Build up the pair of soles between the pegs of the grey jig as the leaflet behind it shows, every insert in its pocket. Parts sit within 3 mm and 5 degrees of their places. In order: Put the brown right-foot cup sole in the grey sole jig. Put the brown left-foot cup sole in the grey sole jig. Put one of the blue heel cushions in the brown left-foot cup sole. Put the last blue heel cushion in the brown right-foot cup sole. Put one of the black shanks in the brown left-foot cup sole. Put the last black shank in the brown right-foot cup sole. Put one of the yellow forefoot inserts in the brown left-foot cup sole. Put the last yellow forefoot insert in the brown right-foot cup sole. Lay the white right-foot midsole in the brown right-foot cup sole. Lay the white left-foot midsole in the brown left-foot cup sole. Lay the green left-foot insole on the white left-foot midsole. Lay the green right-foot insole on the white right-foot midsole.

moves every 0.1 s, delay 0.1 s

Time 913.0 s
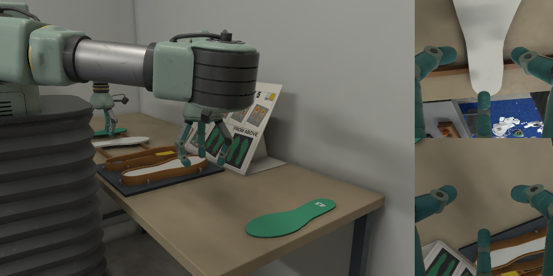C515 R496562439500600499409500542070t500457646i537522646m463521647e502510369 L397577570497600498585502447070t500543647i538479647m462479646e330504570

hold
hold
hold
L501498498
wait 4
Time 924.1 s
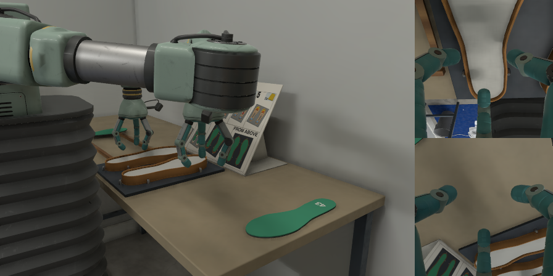C515 R496562439500600499409500542070t500457646i537522646m463521647e503510369 L439576516498600500589501454061t500538647i534480647m467481646e392511567

R529505497500493500500 L475489522
R547509495501483499500 L461485536500500499500
R556510493501474499500 L452484544m498499500
R563511492501467499500 L446484549500500499500
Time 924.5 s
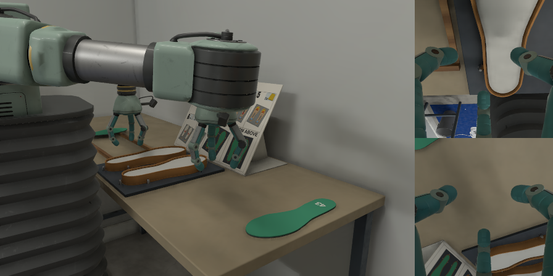C515 R510565437500600500403500525070t500457646i537522646m463521647e502509367 L428572526499600500589500454069t500543647i536479647m463478646e379508572

R565512492501463498500 L444484550
R566512492501462498500 L444484551
R567513492501461497500 L444484550500500499500
R567513492501461498500 L444484550
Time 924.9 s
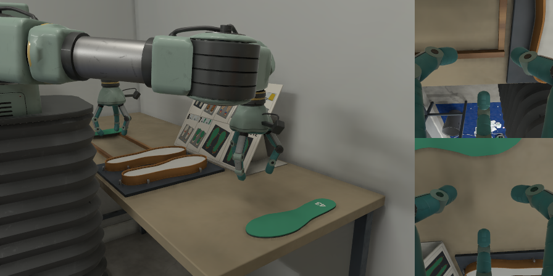C515 R528569435500600501400500491070t500457646i537522646m463521647e503507368 L413568541500600500589500454069t500543647i537479647m463478646e351503574

R566514492500461497500 L445485548
R564515492500463497500 L451486544
R559518492500467497500 L459488537
R547523494500476498500 L472492524
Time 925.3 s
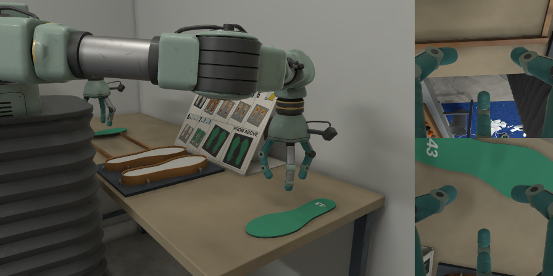C515 R548574433502600502412502453070t500457646i537522646m463521647e504507376 L398563555501600499589499454069t500543647i537479647m463478646e328501570

R533525496500485498500 L485495513501500500500
R518521498
R508512498500497499500
hold
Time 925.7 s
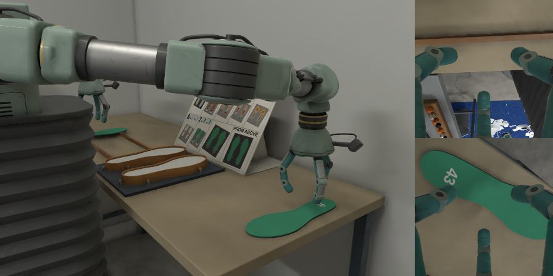C515 R557581432503600502419503442070t500457646i537522646m463521647e504510382 L394563559501600500589499454069t500543647i537479647m463478646e323501568

hold
hold
hold
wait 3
R499498500 L500499498
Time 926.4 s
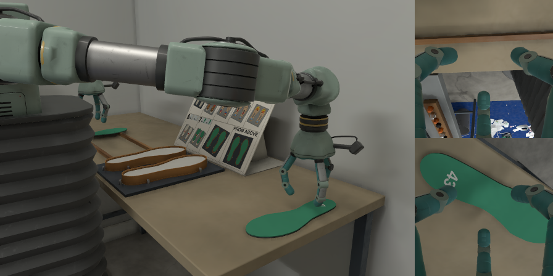C515 R557581432503600502419503442070t500457646i537522646m463521647e504510382 L394563559501600500589499454069t500543647i537479647m463478646e323501568

hold
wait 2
R499505499
R499511500
R499517500
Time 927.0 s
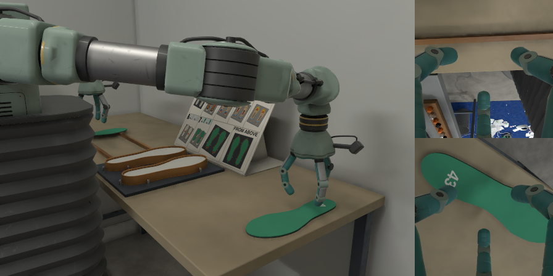C515 R557581432503600502419503442070t500457646i537522646m463521647e504511383 L394563558501600500589499454069t500543647i537479647m463478646e324501568

R499518500501500500500
R499518500
R499517500
R500512500
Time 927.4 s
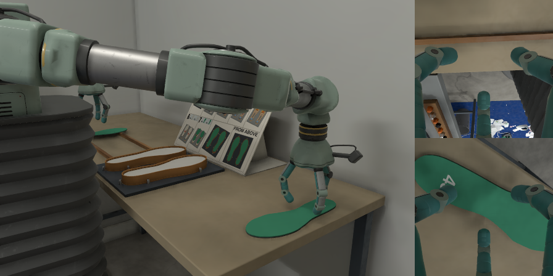C515 R557587432503600502419503442070t500457646i537522646m463521647e504515384 L394563558501600500589499454069t500543647i537479647m463478646e324501568

hold
hold
hold
hold
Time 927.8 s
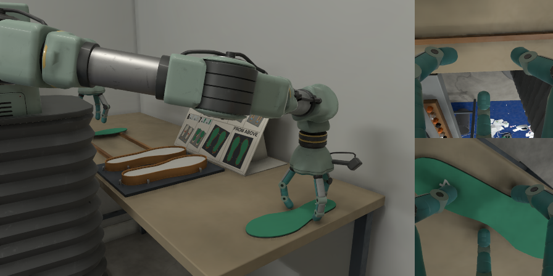C515 R557590433503600502419504442070t500457646i537522646m463521647e504516384 L394563558501600500589499454069t500543647i537479647m463478646e324501568

Ri494496501m507496501
hold
Ri494496501m507496500
Ri493496500m508495499
Ri493496499m508495499
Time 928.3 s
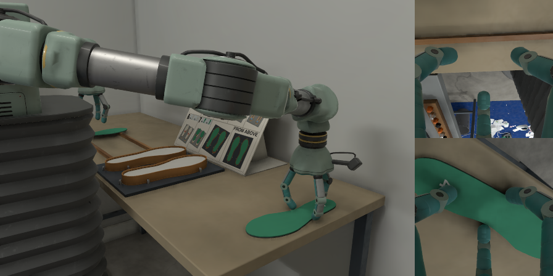C515 R557590432503600502419504442058t500457646i530517648m471517647e504516384 L394563558501600500589499454069t500543647i537479647m463478646e324501568

Ri492496499m507496499
Ri492497499m508497499
Rm509498499
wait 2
R499499499
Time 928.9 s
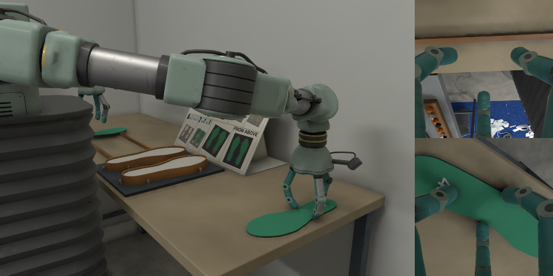C515 R557590433503600502419504442055t500457646i530515648m472514648e504516385 L394563558501600500589499454069t500543647i537479647m463478646e324501568

R499498499i491498498
R499497499
R499496498
R499492498
R499487498 L499498499
R498478499
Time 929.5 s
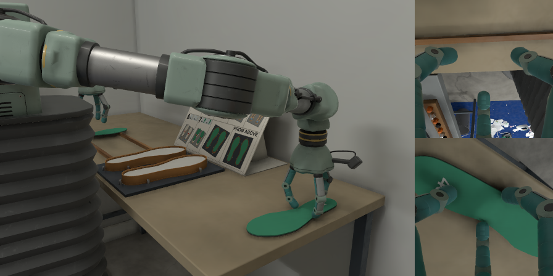C515 R557588432503600502419504442055t500457646i530515648m472514649e504515384 L394563558501600500589499454069t500543647i537479647m463478646e324501568

R496470500500498500500
R487463506500494500500
R477460513499489500500
R463466523499481500500
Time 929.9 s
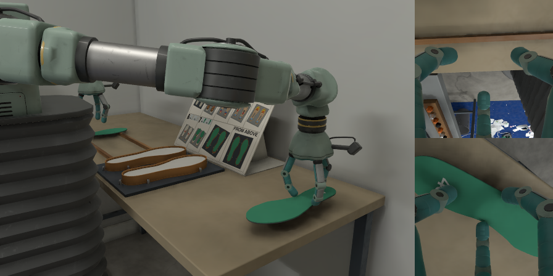C515 R554579434503600503422504438055t500457646i530515648m472514649e505509381 L394563558501600500589499454069t500543647i537479647m463478646e324501568

R453475530498473500500
R447485535498464500500
R445492537498457500500
R444497538498453501500
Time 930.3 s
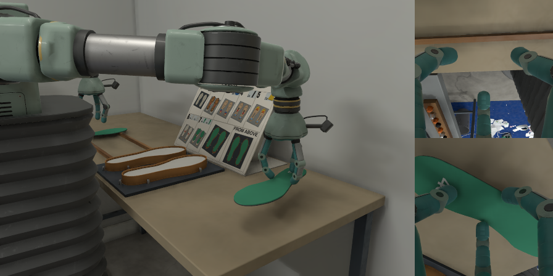C515 R540572444503600501447503416055t500457646i530515648m472514649e505504381 L394563558501600500589499454069t500543647i537479647m463478646e324501568

R443498539499451501500
R443499538499451501500
R443499538499451501500
R443499538498451501500
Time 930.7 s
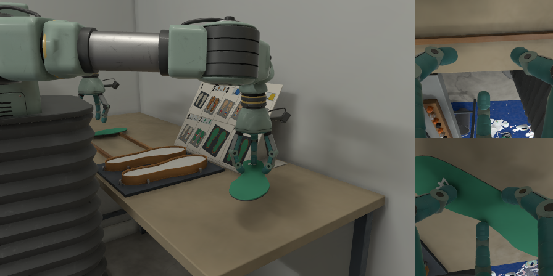C515 R522572456502600501496501400055t500457646i530515648m472514649e505503388 L394563558501600500589499454069t500543647i537479647m463478646e324501568

R443499538498451501500e499497538
R443498539499452501500e497498540 Le503499501
R443499538499452501500
R443498538499452501500
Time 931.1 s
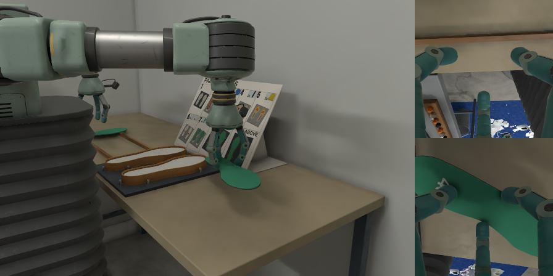C515 R505572469501600500547499412055t500457646i529515648m472514649e505501399 L394563558501600500589499454069t500543647i537479647m463478646e324501568

R443499538499451501500
R443499538499451502500
R444499538500451502500
R444499538500451502500
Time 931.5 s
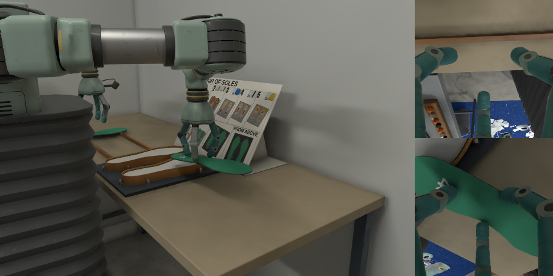C515 R486572483500600499588499453055t500457646i529515648m472514649e502499415 L394563558501600500589499454069t500543647i537479647m463478646e324500568

R444499538500451502500
R444499538500451502500
R444499538500452502500
R444499538500452502500
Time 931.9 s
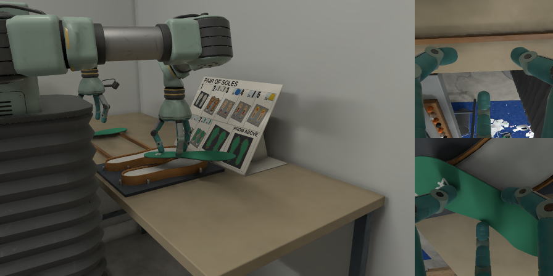C515 R468573495499600498600501503055t500457646i529515648m472514649e496497431 L394563558501600500589499454069t500543647i537479647m463478646e324500568

R443498538500453502500
R444499537500457501500e464500552
R446500536500464501500
R450502533501473501500
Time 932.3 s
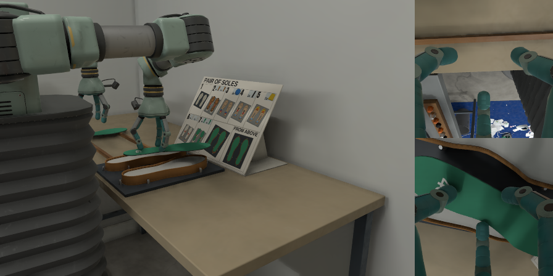C515 R453573506499600497590502543055t500457646i529515648m472514649e485496447 L394563559501600500589499454069t500543647i537479647m463478646e324501568

R455504529501481501500
R464509522501488501500
R474514515
R485512509
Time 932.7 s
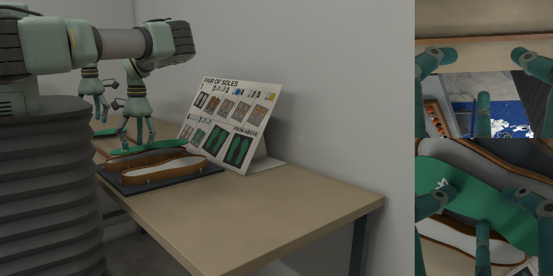C515 R440576515498600497581503558055t500457646i529515648m472514649e476498457 L394563558501600500589499454069t500543647i537479647m463478646e324501568

R492507504500499500500
R497502500
hold
hold
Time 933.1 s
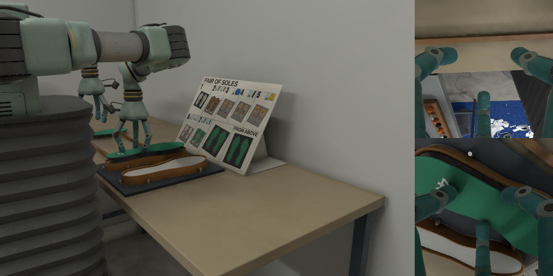C515 R439577516498600497581503559055t500457646i529515648m472514649e475500459 L394563558501600500589499454069t500543647i537479647m463478646e324501568

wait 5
R500499498
hold
hold
R500501499
R500503499501501500500
R500505499
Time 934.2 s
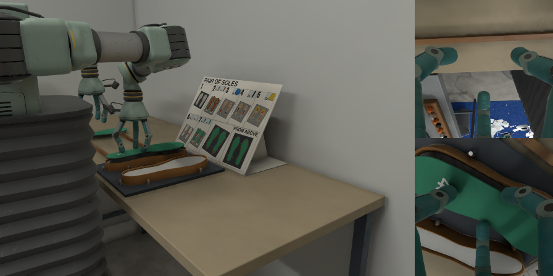C515 R439578516498600497581503559055t500457646i529515648m472514649e475500459 L394563558501600500589499454069t500543647i537479647m463478646e324501568

R499505499
R499506499
R499506499
R500505499
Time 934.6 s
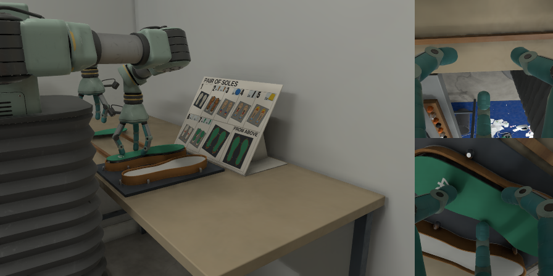C515 R439580516498600497581503558055t500457646i529515648m472514649e475502459 L394563558501600500589499454069t500543647i537479647m463478646e324501568

hold
hold
hold
hold
Ri496499499m504499499
